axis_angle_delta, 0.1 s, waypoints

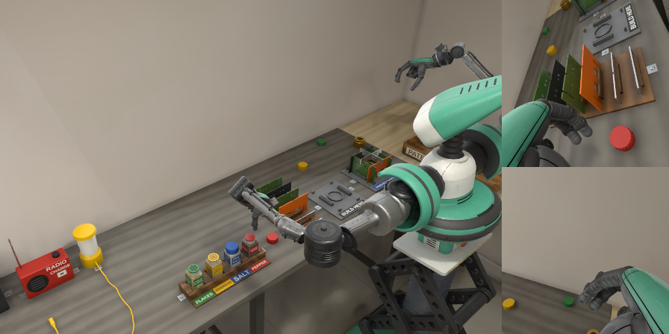R 446 -357 418, 14 45 -88, 99 -5 13, 60, tips 16 9 125, 24 84 125, 6 84 125, -10 41 66, -22 39 59. L 405 426 136, 0 1 -100, -41 91 1, 61, tips 15 -9 124, 24 -85 126, 6 -84 125, -10 -41 66, -22 -39 60. Base. Camera -489 1158 1130, 66 -51 -56, -61 -79 0

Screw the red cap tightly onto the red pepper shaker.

right position: -0.1 0.0 0.0; rotation: -0.13 -0.98 -0.16 0.3; gripper: 6.1; thumb: 0.0 -0.1 0.0; index: 0.0 -0.1 0.0; middle: 0.0 0.0 0.0; ring: 0.0 0.0 0.0; little: 0.1 0.0 0.0
left position: 0.4 -3.5 -2.0; rotation: 0.00 0.00 1.00 18.5; gripper: 6.1; thumb: 0.0 0.2 0.0; index: 0.0 0.0 0.0; middle: 0.0 0.0 0.0; ring: 0.0 0.0 0.0; little: 0.0 0.0 0.0
base: 0.0 0.0 0.0
